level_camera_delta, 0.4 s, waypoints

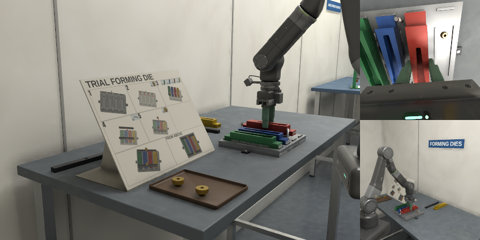R 315 289 1302, 0 100 0, 59 0 80, 36. Base. Camera 358, 0 21 98, 100 0 0

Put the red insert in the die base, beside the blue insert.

R499502500500500500464
